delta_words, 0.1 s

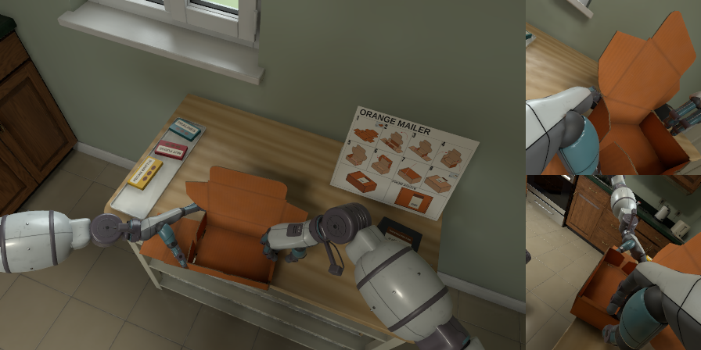R 102 908 363, -2 100 0, -97 -2 25, 18, tips 22 37 153, 30 75 153, 6 77 154. L -125 955 418, 82 38 -43, -44 -6 -90, 119, tips -12 7 146, 27 -160 130, 6 -161 131. Base. Camera 1823, 5 82 57, 100 -6 0

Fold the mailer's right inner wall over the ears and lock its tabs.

R right 2 down 10 near 1 tipright 1 close 16t501512497i500494500m500498500 L right 1 away 1 tipaway 0t500499500i500500500m500500500 B500500500
